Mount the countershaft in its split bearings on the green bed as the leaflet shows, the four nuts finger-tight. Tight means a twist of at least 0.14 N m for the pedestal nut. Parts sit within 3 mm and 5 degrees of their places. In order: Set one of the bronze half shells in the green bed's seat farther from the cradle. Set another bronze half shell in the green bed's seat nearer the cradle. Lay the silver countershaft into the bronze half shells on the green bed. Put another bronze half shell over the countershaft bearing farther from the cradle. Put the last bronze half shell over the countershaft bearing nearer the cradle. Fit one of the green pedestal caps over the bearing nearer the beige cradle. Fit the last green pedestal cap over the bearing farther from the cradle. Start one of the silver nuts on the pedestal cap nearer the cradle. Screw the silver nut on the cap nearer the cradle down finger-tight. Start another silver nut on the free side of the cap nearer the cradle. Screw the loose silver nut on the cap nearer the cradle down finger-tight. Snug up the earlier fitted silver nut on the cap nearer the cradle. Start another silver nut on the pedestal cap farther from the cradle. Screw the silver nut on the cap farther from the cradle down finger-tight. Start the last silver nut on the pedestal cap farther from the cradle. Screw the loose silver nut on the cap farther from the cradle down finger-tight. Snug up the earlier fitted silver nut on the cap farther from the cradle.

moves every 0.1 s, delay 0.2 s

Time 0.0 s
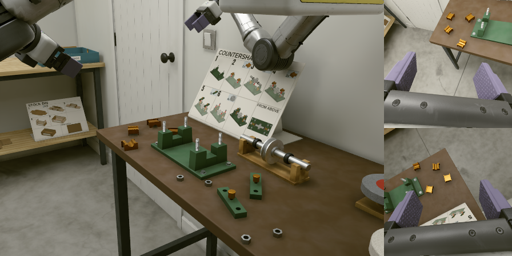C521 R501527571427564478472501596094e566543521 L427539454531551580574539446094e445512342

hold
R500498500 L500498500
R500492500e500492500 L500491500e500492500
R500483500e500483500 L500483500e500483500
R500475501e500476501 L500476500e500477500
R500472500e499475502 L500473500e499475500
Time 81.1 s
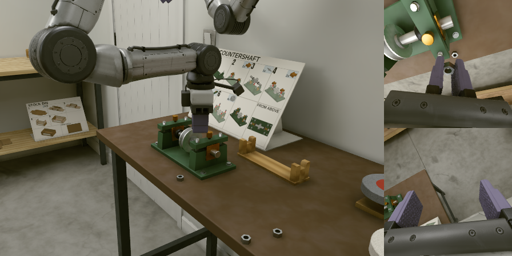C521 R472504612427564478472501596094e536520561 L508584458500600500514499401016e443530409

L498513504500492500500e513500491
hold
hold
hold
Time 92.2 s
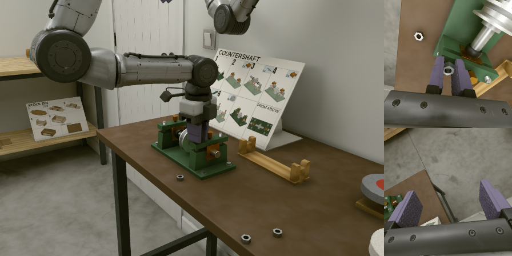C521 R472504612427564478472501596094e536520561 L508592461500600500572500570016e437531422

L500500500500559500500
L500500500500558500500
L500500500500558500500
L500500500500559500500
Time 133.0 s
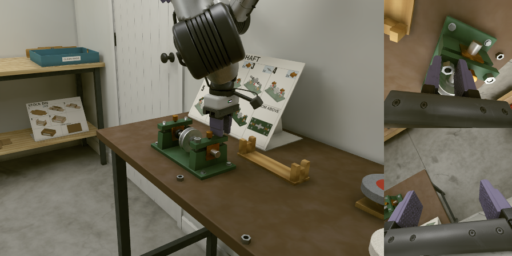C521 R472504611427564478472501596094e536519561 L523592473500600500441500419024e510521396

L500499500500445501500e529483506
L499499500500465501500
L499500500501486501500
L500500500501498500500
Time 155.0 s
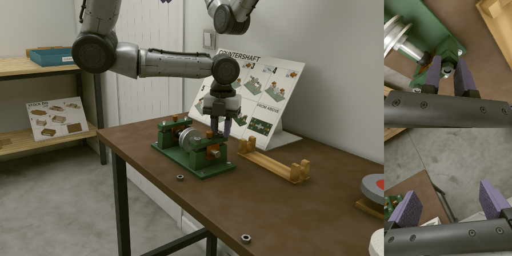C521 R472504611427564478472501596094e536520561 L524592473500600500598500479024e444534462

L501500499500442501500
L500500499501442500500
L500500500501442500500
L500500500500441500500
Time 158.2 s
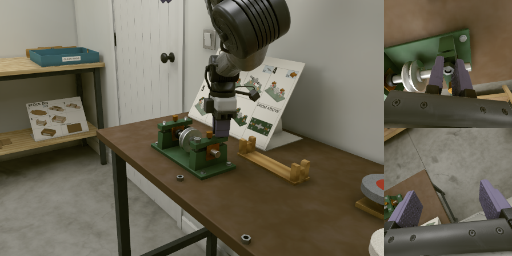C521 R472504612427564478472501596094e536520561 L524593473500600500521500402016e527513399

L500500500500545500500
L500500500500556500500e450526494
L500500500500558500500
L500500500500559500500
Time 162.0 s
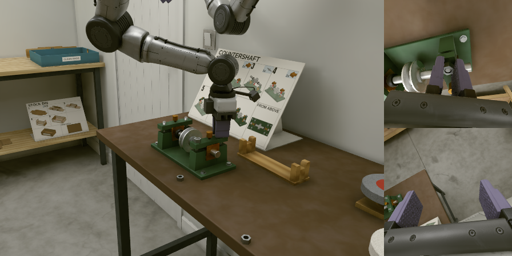C521 R472504611427564478472501596094e536520561 L524593473500600500521500402016e447523490

hold
L500500500500487500500
L500500500500465500500e491515468
L500500499500449500500
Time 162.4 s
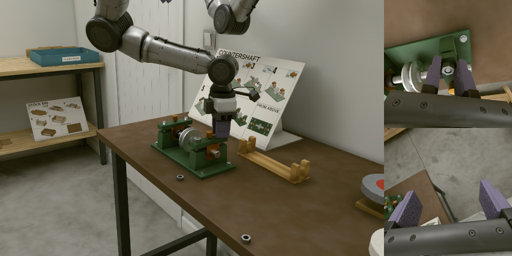C521 R472504612427564478472501596094e536520561 L524593473500600500522500402024e447524490

L500500499500442500500
L500500501500441500500
L500500500500441500500
L500500499500442500500
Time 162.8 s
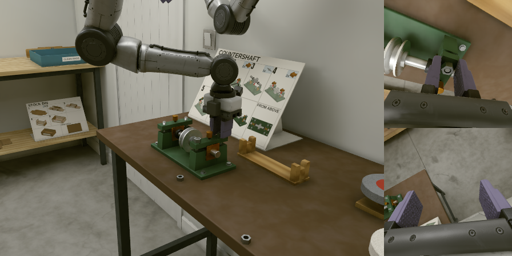C521 R472504612427564478472501596094e536520561 L524593473500600500581500441024e444530474

L500500499500442500500
L500500500500442500500
L500500500501442500500
L500500500501455501500
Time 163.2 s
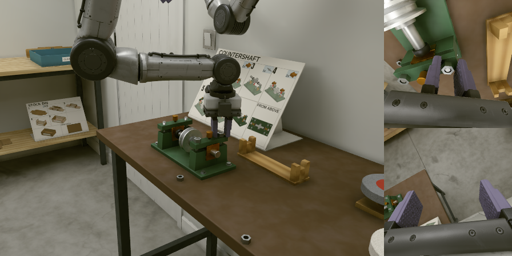C521 R472504611427564478472501596094e536520561 L524593473500600499598500521024e445536454

L500500500500477501500
L500500501500493500500
hold
L500500499500501500476
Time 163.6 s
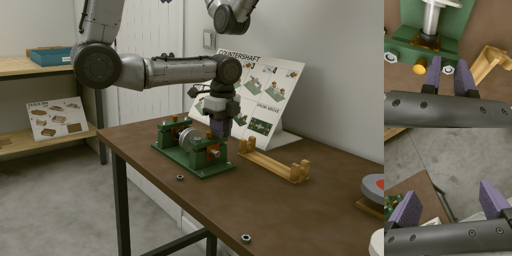C521 R472504611427564478472501596094e536520561 L524593473500600500574501567024e449538440

L501500500
hold
hold
hold
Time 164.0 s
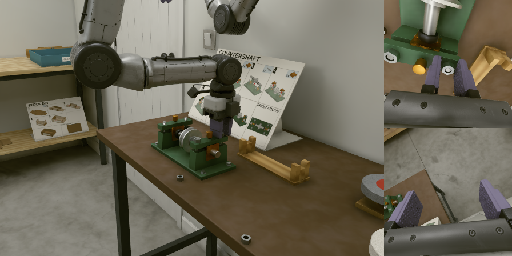C521 R472504611427564478472501596094e536520561 L524593473500600500574500567024e449538440

hold
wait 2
L500500500500509500500
L500500500500527500500
L500500500500540500500
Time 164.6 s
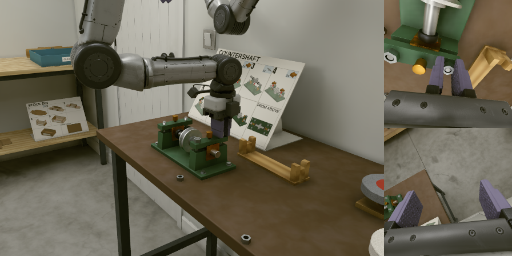C521 R472504611427564478472501596094e536520561 L524593473500600500575501567016e449538440

L500500500500545500500
L500500500500536500500e493495525
L500500500500519500500
hold
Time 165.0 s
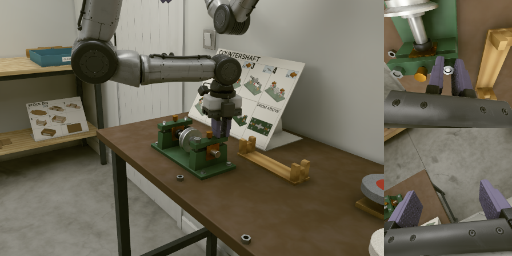C521 R472504611427564478472501596094e536520561 L524593473499600500597501525016e446537451

L500500500500502500500
hold
hold
hold
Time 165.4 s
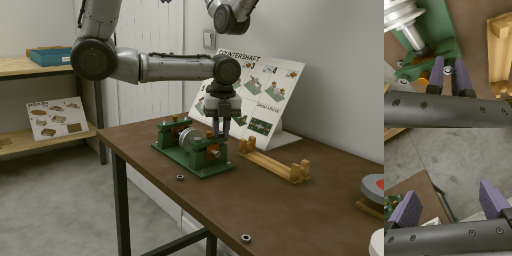C521 R472504611427564478472501596094e536520561 L524593473499600500600501509016e445536454

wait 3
L500500500500522500500
L499500500500539500500
L499500500500533500500
L499500500
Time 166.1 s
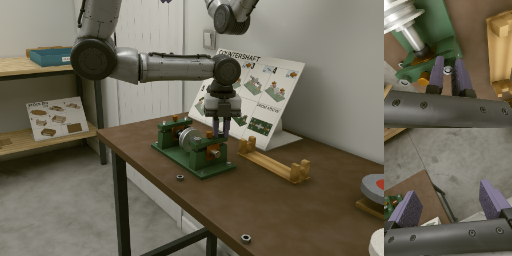C521 R472504611427564478472501596094e536520561 L524593473500600500600500499016e445535456

hold
hold
L499500500500501500510
L499500500500501500507
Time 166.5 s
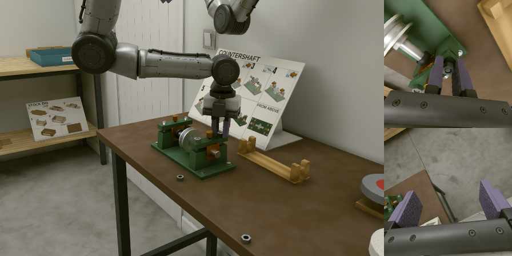C521 R472504611427564478472501596094e536520561 L524593473500600500596500471018e444534463

hold
hold
hold
hold
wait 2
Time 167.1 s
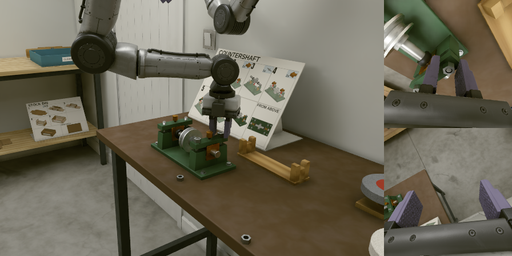C521 R472504611427564478472501596094e536520561 L523593473500600500595500470028e443533463

hold
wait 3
L499489499500498500500
L497477497500494500500
L490473493500483500500
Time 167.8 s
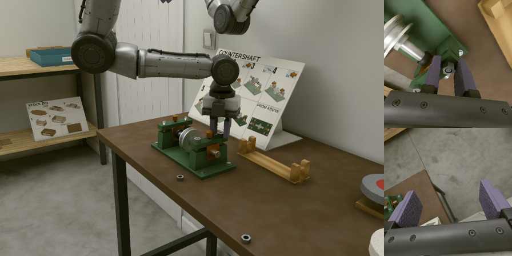C521 R472504611427564478472501596094e536520561 L523593473500600500595500470025e443533463

L483477488500471500500
L477487483500463500500
L476496482500460500500
L477507483500461500500
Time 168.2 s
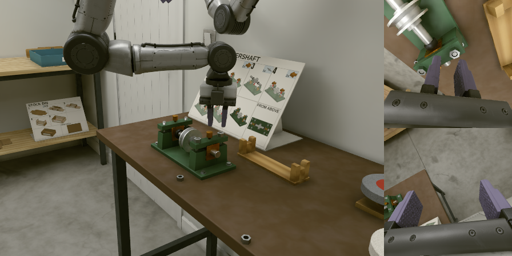C521 R472504612427564478472501596094e536520561 L520583470500600500600500492025e439533457

L479514485500464500500
L483521488500472500500
L489523492500481500500
L495519496500491500500
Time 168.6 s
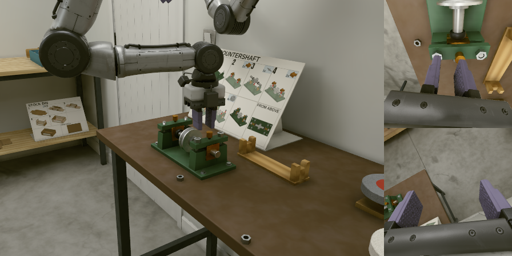C521 R472504611427564478472501596094e536520561 L510585463500600500589500546025e433532438

L498512499500497500475
L499506500
hold
hold
